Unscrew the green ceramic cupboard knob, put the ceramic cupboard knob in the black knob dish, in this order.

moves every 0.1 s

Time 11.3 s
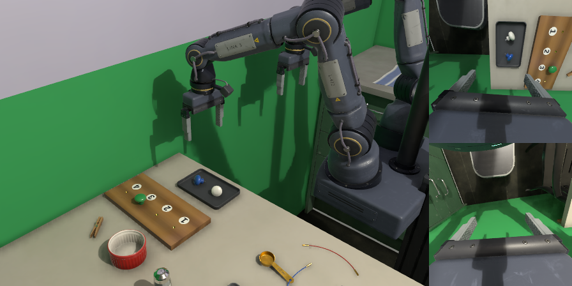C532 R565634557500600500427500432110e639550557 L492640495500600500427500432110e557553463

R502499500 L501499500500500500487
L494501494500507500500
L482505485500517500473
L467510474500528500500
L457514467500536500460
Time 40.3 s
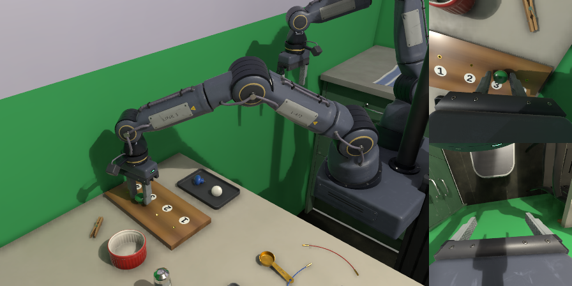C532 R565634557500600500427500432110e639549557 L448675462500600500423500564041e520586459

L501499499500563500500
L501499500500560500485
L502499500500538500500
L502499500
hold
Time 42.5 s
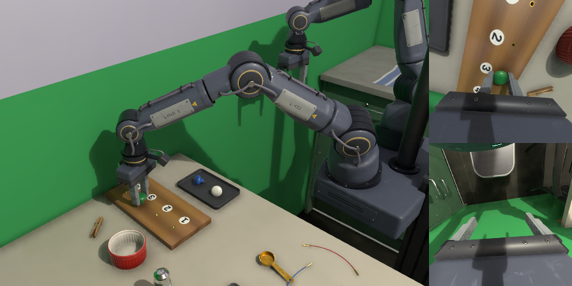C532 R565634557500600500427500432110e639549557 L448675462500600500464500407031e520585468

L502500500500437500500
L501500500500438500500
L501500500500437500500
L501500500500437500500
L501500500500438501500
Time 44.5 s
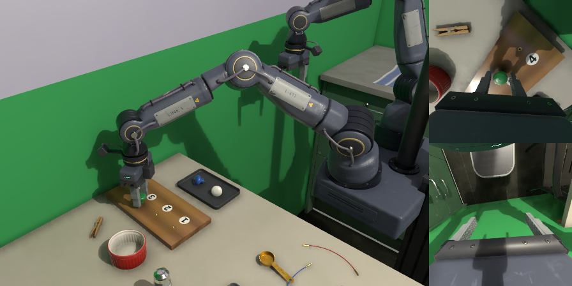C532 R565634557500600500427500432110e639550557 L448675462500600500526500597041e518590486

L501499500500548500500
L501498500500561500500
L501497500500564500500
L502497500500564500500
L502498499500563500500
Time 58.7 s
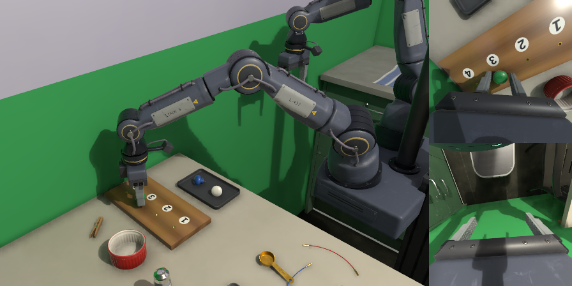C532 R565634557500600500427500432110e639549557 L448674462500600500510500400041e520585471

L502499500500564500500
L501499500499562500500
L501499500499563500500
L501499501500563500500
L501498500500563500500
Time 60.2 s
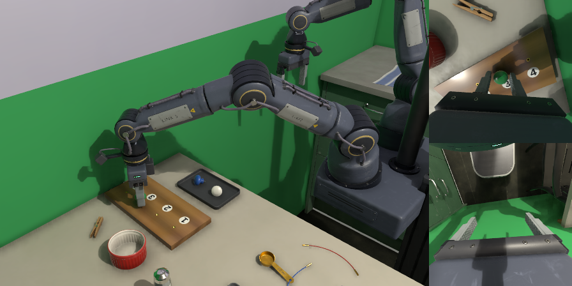C532 R565634557500600500427500432110e639549557 L448675462500600500480500598039e521587456

hold
L501498500500500500500
hold
hold
L501499500500475501500
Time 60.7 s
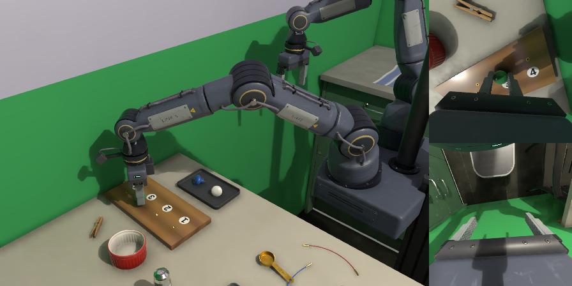C532 R565634557500600500427500432110e639549557 L448675462500600500480500598031e521587456

L501499500500450501500
L501499500500437500500
L502499500500437500500
L502499500500438501500
L502499500500436501500
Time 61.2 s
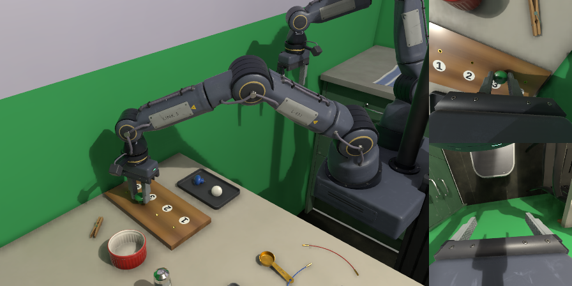C532 R565634557500600500427500432110e639549557 L448675462500600499407500536031e520586461

L501499500500436500500
L501499500501437500500
L501499500500437501500
L502499500500436501500
L502499500500437500500
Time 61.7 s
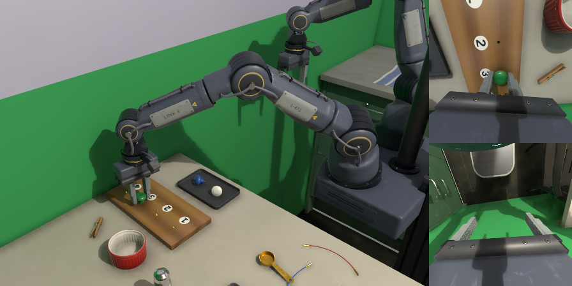C532 R565634557500600500427500432110e639549557 L447675462500600500428500431031e520585466

L502499500500437500500
L502499500500438500500
L502499500500438500500
L502499500500437500500
L501499500500438501500
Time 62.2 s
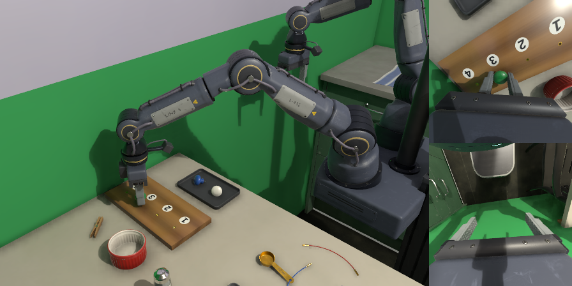C532 R565634557500600500427500432110e639549557 L448675462500600500532500405031e519585472

L501499501500438501500
L501499501500436500500
L501499501501437500500
L501499500500437501500
L501499500500438501500e498505515
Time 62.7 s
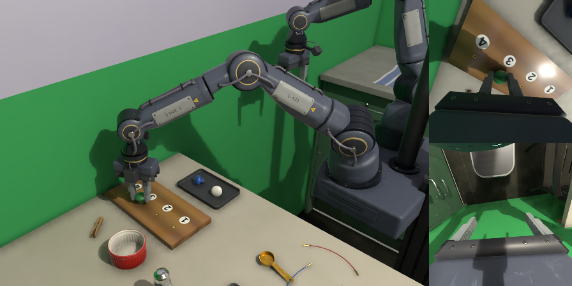C532 R565634557500600500427500432110e639549557 L448675462500600500597500475031e519586478

L501499500500436501500
L501499500500437501500
L501499500500436501500
L501499500500437501500
L501499500499441500510
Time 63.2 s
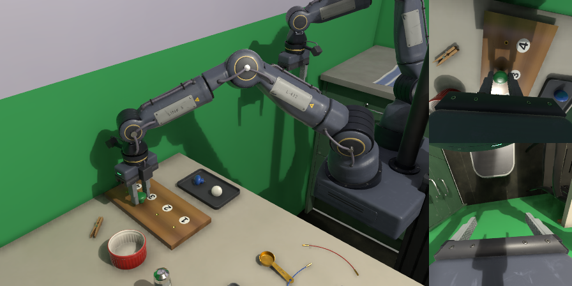C532 R565634557500600500427500432110e639550557 L448675462500600500556500583031e518588485

L501499500499461500500
L501499499500484501500
hold
hold
hold
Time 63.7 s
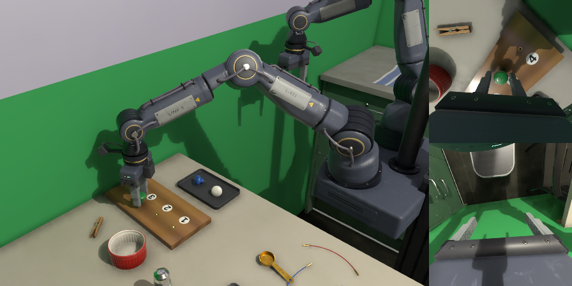C532 R565634557500600500427500432110e639550557 L448675462499600500524500597041e518589486

L502499501499504500500
L502499500499525500500
L501499500500548500500
L501498499500560500500
L501497500500564500500
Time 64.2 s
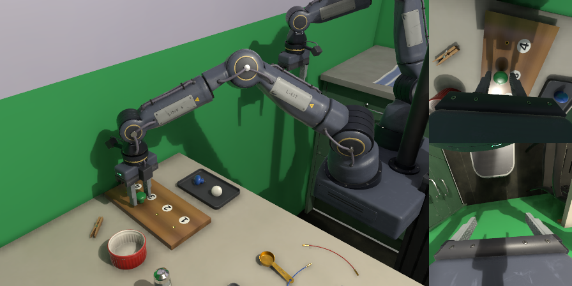C532 R565634557500600500427500432110e639550557 L447675462499600500571501570041e518588483

L502498500500563499500
L501498500500563500500
L501499500500563500500
L502499500500563500500
L502498500500562500500
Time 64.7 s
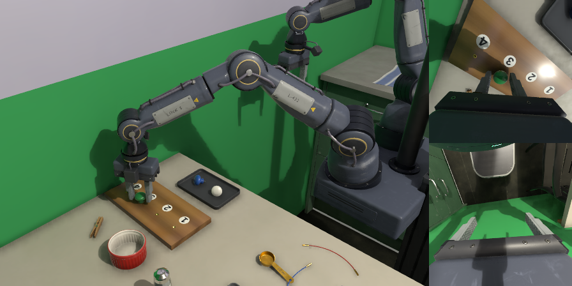C532 R565634557500600500427500432110e639550557 L448674462500600500594500466041e519586477

L502499500500563500500
L501499500499563500500
L501499499499563500500
L501498500500564500500
L502498500500563499500
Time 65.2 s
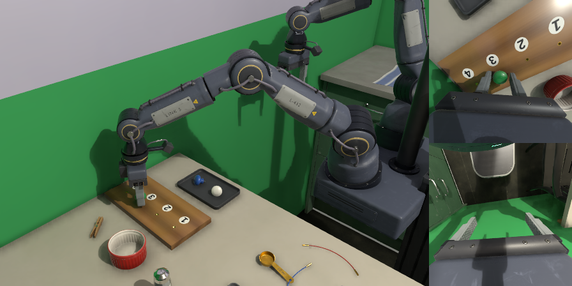C532 R565634557500600500427500432110e639550557 L447674462500600500509500400041e520585471

L502499500500563499500
L501499500500564500500
L501499499500563500500
L502499500500562500500
L502499500500564500500
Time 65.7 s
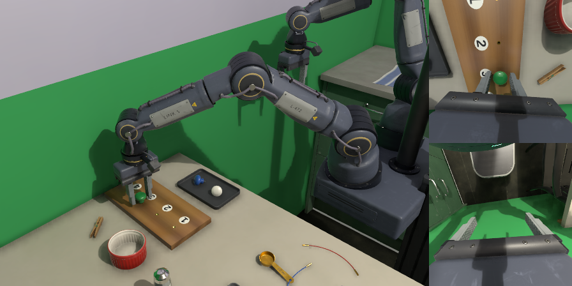C532 R565634557500600500427500432110e639550557 L448674462500600500415500448041e520585465

L501498500500564500500
L501498500500563500500
L501499500500562500500
L502499500500563500500
L502499500500564500500
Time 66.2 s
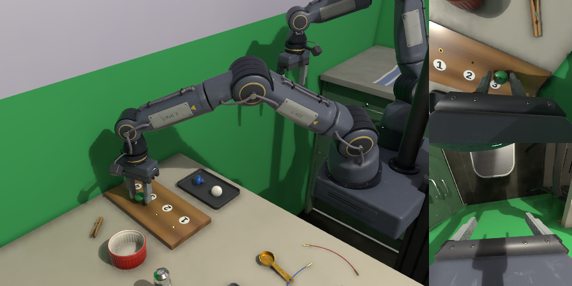C532 R565634557500600500427500432110e639550557 L448674462500600500416500555041e520586459

L501499500500563500500
L501499500500558500485
L501499500500537500500
L502499500500515500500
hold
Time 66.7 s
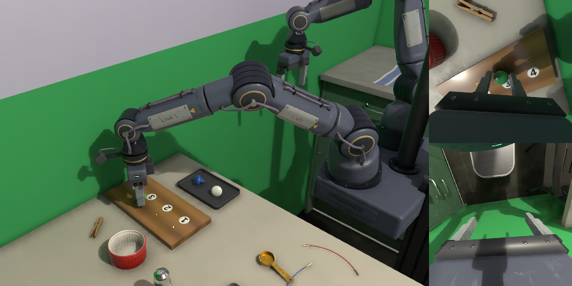C532 R565634557500600500427500432110e639550557 L448674462500600499480501598039e521587456

hold
L501498500
hold
hold
L501499500500475501500
L501499500500450501500
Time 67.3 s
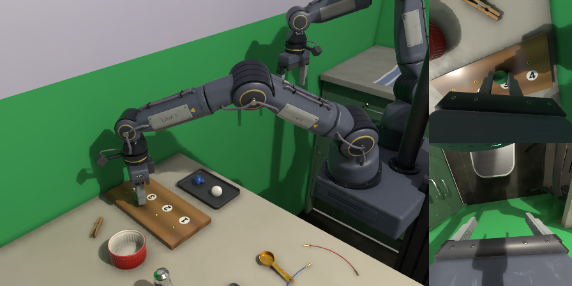C532 R565634557500600500427500432110e639550557 L448675462500600500469500595031e521587456

L501499500500438501500
L501499500500439500500
L501499500500436501500
L501499500500437501500
L502499500500438501500
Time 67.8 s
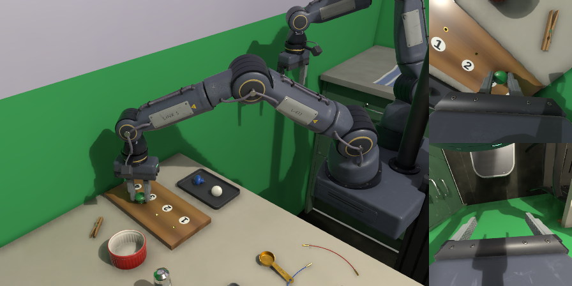C532 R565634557500600500427500432110e639550557 L447675462500600499400500503031e520586461

L502499500500437501500
L502499500500436500500e498500515
L502499500501436500500
L502499500500438501500
L502499500500436500500
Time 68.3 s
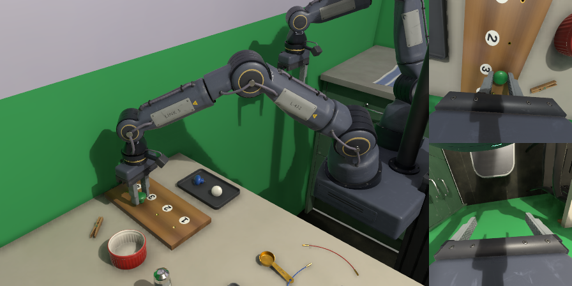C532 R565634557500600500427500432110e639550557 L448674462500600500455499411031e520585468

L502499500500436500500
L501499500500438500500
L501499500500437501500
L501499500500436501500
L501499500500437501500
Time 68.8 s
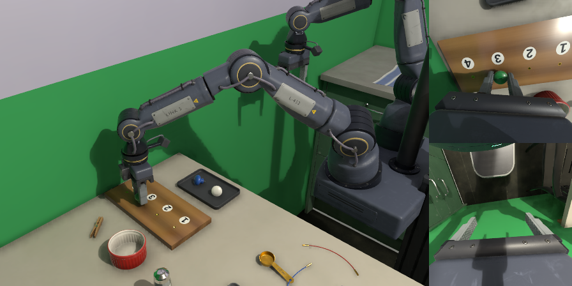C532 R565634557500600500427500432110e639550557 L448674462500600499552500414031e519585474

L501499500501438500500
L501499500501438501500
L501499500500436501500
L501499500500437501500
L501499500500437501500
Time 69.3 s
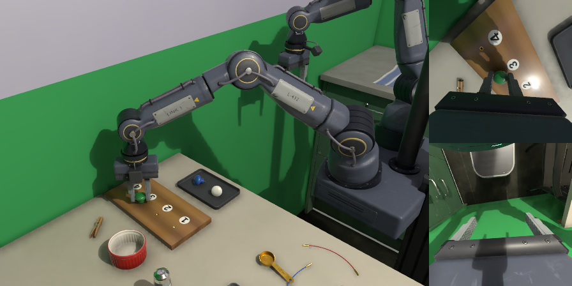C532 R565634557500600500427500432110e639550557 L448674462500600500600500509031e519587480

L501499500500437501500
L501499500500437501500
L501499500500438501500
L501499500500441500510
L501499500500463500500
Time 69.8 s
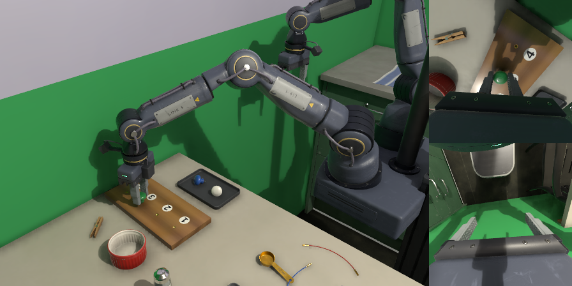C532 R565634557500600500427500432110e639550557 L448674462500600500529500596031e518589485

L501499500499485500500
hold
L501499500500500501500
hold
L502499500500504500500
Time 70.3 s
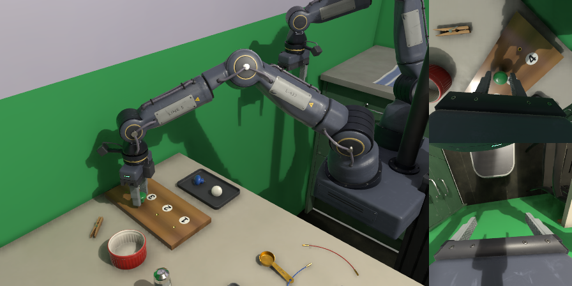C532 R565634557500600500427500432110e639550557 L448675462500600500524500597041e518589486

L502499500500525500500
L501499500500548500500
L501498499500561500500
L501497499500563500500
L502497500500564500500e501497492
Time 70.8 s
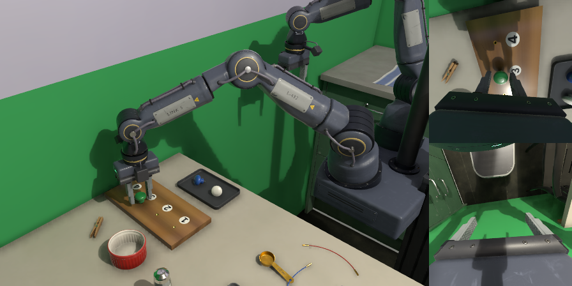C532 R565634557500600500427500432110e639550557 L447674462500600500591500542041e518587481

L502498500500563500500
L502499501499564500500
L501499500500563500500
L501499500500562500500
L501499499500563500500
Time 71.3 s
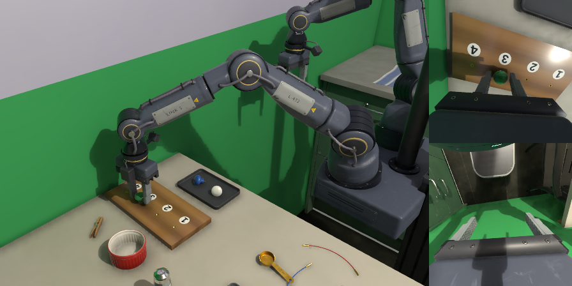C532 R565634557500600500427500432110e639550557 L447674462500600500584500445041e519585476

L502499500500562500500
L502498500500563500500
L501498500499563500500
L501499500499564500500
L501499500500563500500
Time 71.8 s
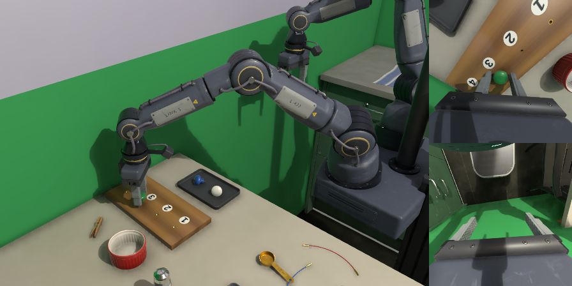C532 R565634557500600500427500432110e639550557 L447674462500600500477499403041e520585470

L502499500500562499500
L502499500500564500500
L501499500500563500500
L501498499500563500500
L502498500500563500500
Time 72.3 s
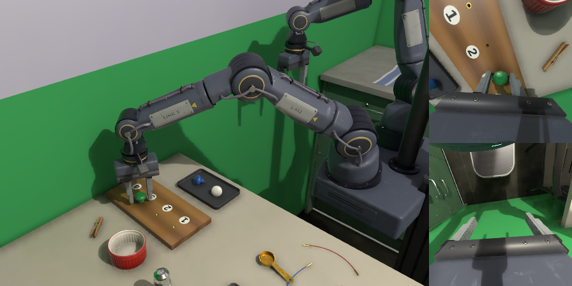C532 R565634557500600500427500432110e639550557 L448674462500600500402500480041e520585464

L501499500500562500500
L501499500500562500500
L501499500500563500500
L502498500500563501500
L502499500500563500500
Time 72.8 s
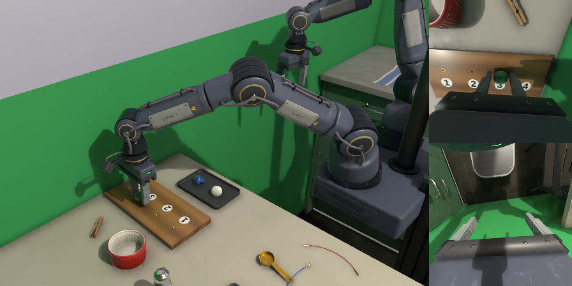C532 R565634557500600500427500432110e639550557 L448674462500600500440500580041e521586458

L502499500500559500485
L501499500500538500500
hold
hold
hold
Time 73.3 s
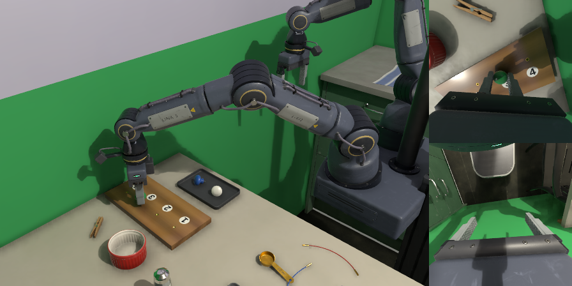C532 R565634557500600500427500432110e639550557 L448674462500600500480500598031e521587456

hold
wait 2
L502500500500475500500
L502500500500450500500
L502500500500439500500
L502500500500437500500
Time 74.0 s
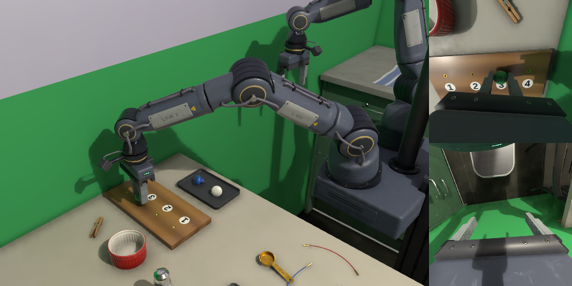C532 R565634557500600500427500432110e639550557 L448674462500600500431500572031e521586458

L502500500500437501500
L501500500500436501500
L501500500500437500500
L501500500500437500500
L501500500500437500500
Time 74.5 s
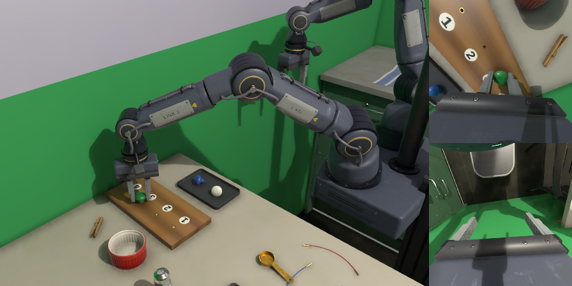C532 R565634557500600500427500432110e639550557 L448674462500600500405500469031e520585464

L501500500500437500500
L501500500500437500500
L501500500500436501500
L501500500500437501500
L501500500500438500500
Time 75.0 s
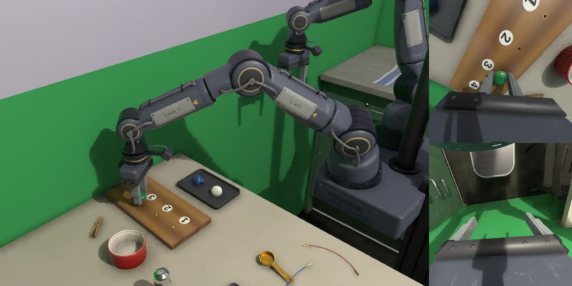C532 R565634557500600500427500432110e639550557 L448674462500600500487500401031e520585470

L501500500500438500500
L501500500500437501500
L501500500500437501500
L501500500500437501500
L501500500500437500500
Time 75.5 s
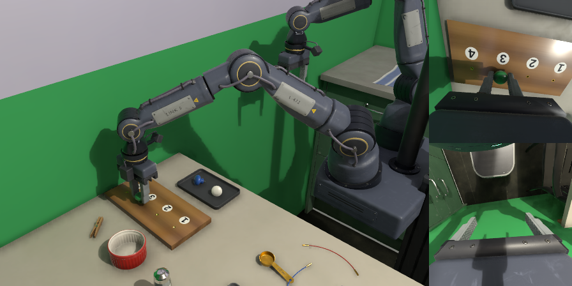C532 R565634557500600500427500432110e639550557 L448674462500600500583500444031e519585476

L501500500500436500500
L501500500500436501500e498505515
L501500500500437501500
L501500500500436501500
L501500500500438501500
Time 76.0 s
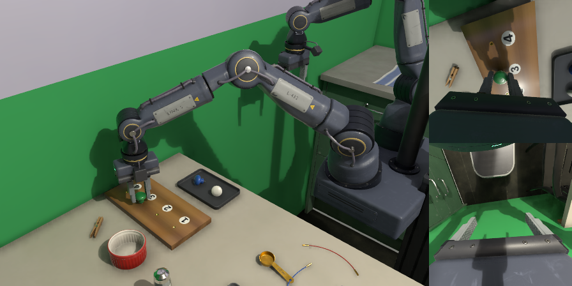C532 R565634557500600500427500432110e639550557 L448674462500600500585500552031e518587482

L501500500500438501500
L502500500500442500510
L502500500500461500500
hold
hold
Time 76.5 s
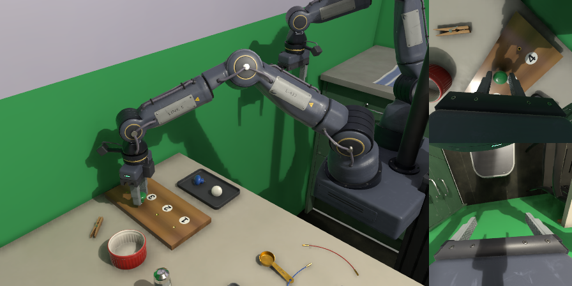C532 R565634557500600500427500432110e639550557 L448674462500600500524500597041e518589486

L501499500500504500500
L501499500500525500500
L501499500499548500500
L501498500500561500500
L502497500500564500500
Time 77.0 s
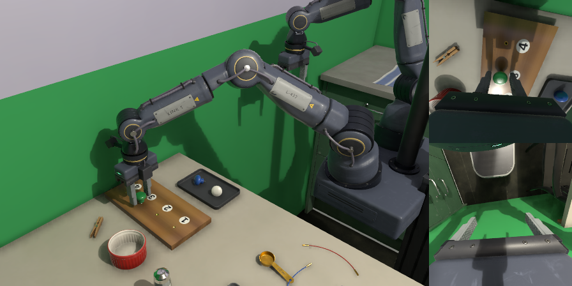C532 R565634557500600500427500432110e639550557 L448674462500600500572500569041e518588483

L502497499500562500500
L501498500500562500500
L501499500500563500500
L501499500500563500500
L502498500500563500500
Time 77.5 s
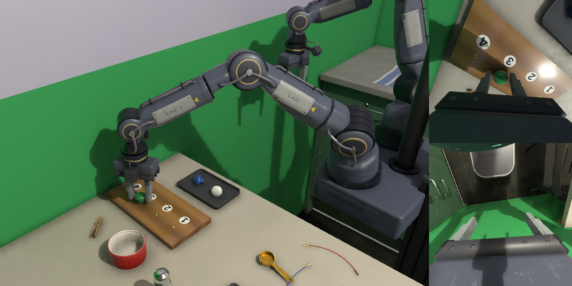C532 R565634557500600500427500432110e639550557 L447674462500600500594500465041e519585477

L502499500500562500500
L502499500500562500500
L501499500500563500500
L501499500500562500500e499501493
L501499500499563500500
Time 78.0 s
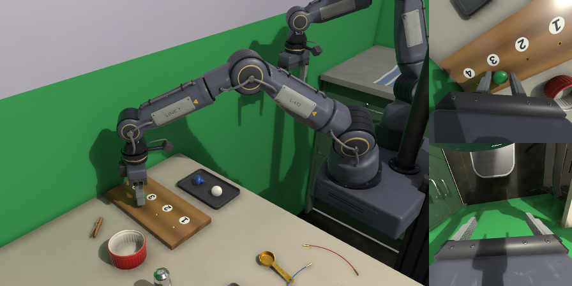C532 R565634557500600500427500432110e639550557 L447674462500600500510500400041e520585471

L502499500499563500500
L502499500500563500500
L502498500500563500500
L501498499500563500500
L501499500499563500500
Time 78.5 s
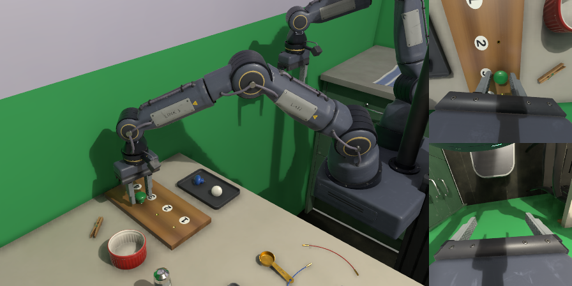C532 R565634557500600500427500432110e639549557 L448674462500600500414500449041e520584465

L501499500499562500500
L502499500500563500500
L502498500500564500500
L501499500500563500500
L501499500500564500500
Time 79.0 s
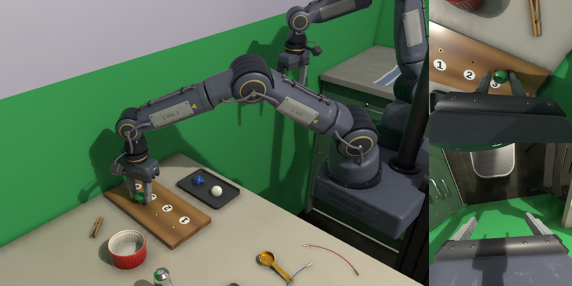C532 R565634557500600500427500432110e639549557 L448674462500600500411500546041e521585460

L501499500500562500500
L502499500500559500485
L502499500500539500500
hold
hold
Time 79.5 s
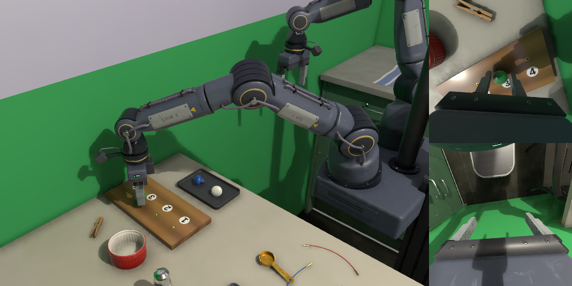C532 R565634557500600500427500432110e639549557 L448674462500600500480500598040e521587456

hold
hold
hold
hold
L501499500500475500500
L501499500500450500500
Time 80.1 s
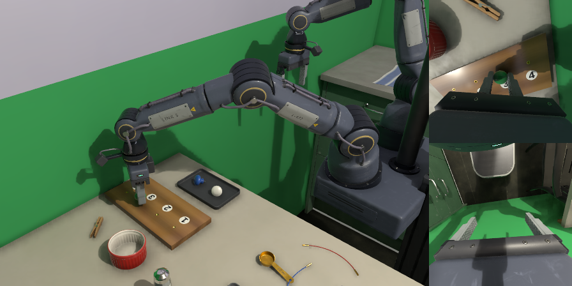C532 R565634557500600500427500432110e639549557 L448674462500600500458500591031e521586457

L501499500500439500500
L501499500500438500500
L501499500500437500500
L501499500499436501500
L501499500499437501500
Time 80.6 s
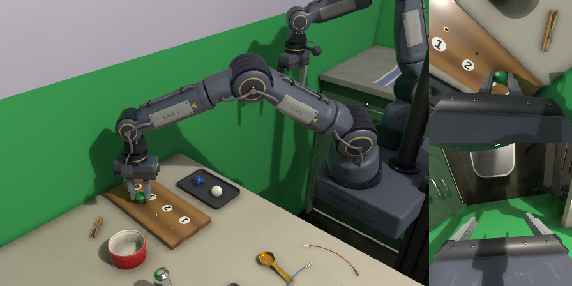C532 R565634557500600500427500432110e639549557 L448674462500600499400500503031e520585462

L501499500500437500500
L501499500501436500500
L502500500500437501500
L502500500500437501500
L502500500500437500500
